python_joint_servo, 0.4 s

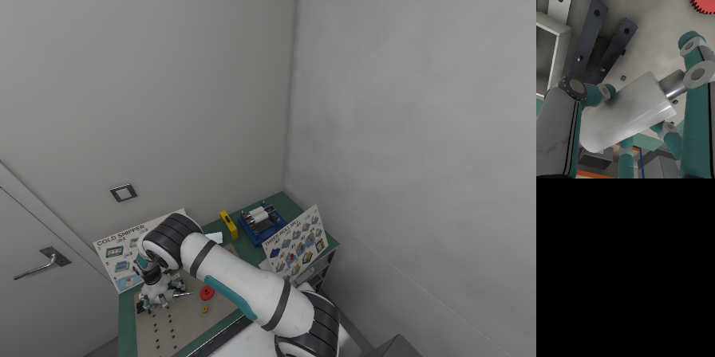R joints -33 62 82 12 36 -131, 547 360 116, -6 11 -99, -90 43 10, 48, tips 0 -32 146, 89 -29 145, 18 26 146, -18 27 146, -89 -29 145. Torso joints 872. Base. Camera 17 142 1033, 67 -44 -60, -55 -83 0
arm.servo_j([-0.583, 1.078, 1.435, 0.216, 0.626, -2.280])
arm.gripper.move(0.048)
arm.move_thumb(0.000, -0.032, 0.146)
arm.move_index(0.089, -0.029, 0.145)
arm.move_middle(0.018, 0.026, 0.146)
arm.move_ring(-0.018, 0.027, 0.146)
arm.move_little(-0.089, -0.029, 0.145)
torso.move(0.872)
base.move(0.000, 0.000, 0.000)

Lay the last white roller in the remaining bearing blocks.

arm.servo_j([-0.518, 0.990, 1.514, 0.304, 0.613, -2.111])
arm.gripper.move(0.034)
arm.move_thumb(0.000, -0.007, 0.133)
arm.move_middle(0.009, 0.008, 0.136)
arm.move_ring(-0.009, 0.006, 0.136)
arm.move_little(-0.090, -0.029, 0.145)
